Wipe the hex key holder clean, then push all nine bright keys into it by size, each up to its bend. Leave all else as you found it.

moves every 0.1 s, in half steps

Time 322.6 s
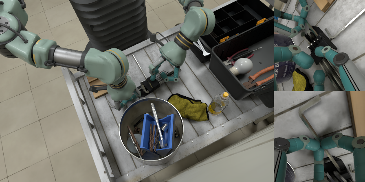C564 R473660319502600501544498590001t500492633i511505632m495502633e406584337 L499651337437564457473534590010t500499646i516490608m484490609e537635429

Rt500509493i486493490m513494488
R502498502
R504498504
hold
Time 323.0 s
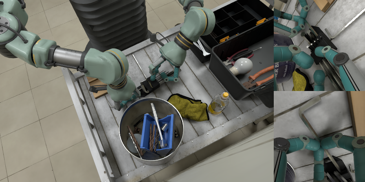C564 R473660319502600501544498590001t500492633i511505632m495502633e406584337 L499651337437564457473534590010t500499646i516490608m484490609e537635429

R504498504
R502498504
hold
hold
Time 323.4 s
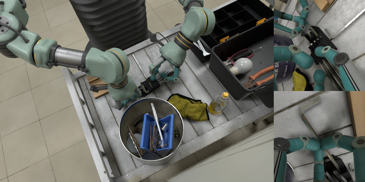C564 R473660320502600501544498590001t500492633i511505632m495502633e406584337 L499651337437564457473534590010t500499646i516490608m484490609e537635429

hold
R505498506
R511498509
R520498514
R524498516
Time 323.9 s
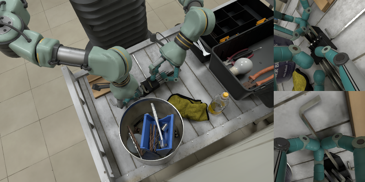C564 R476659321502600501544498590001t500492633i511505632m495502633e408584337 L499651337437564457473534590010t500499646i516490608m484490609e537635429

R522498516
R517498512i486493491m513494489
R513500509t500504495i490496493m507497492
Rt500496499i498500498m497503497
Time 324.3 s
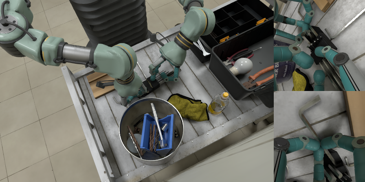C564 R478660323502600501544498590002t500492632i511505632m494502633e411584338 L499651337437564457473534590010t500499646i516490608m484490609e537635429

Rt500490501i504504500m490507499
Rt500489502i505505501m490507501
Rt500492501i506505502m492506502
Rt500497500i503502501m495505502
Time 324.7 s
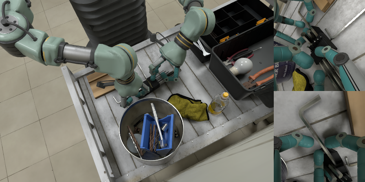C564 R478660323502600501544498590020t500481633i516510633m485507632e411584338 L499651337437564457473534590010t500499646i516490608m484490609e537635429

Rt500500499i501500500m496505501
R500496504
R500492504m497504501
R498484502i499500500m498504501
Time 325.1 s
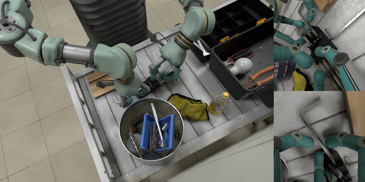C564 R478659323502600501545498589022t500481632i517509633m483509632e411584338 L499651337437564457473534590010t500499646i516490608m484490609e537635429

R492474499500502500500 Lt500525510
R481466494502506500500
R458464484502516498500m500501500
R435468474504524496500m502498500 Lt500526510
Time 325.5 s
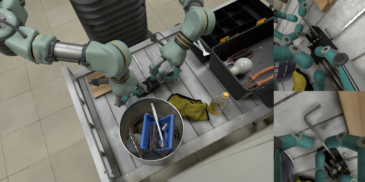C564 R474654321503600502550497587023t500481632i516510633m482512633e407581337 L499651337437564457473534590010t500499646i516490608m484490609e537635429

R419476470505530493500
R416480468507530493500
R431486475506526495500m501499500
R452488483504518498500
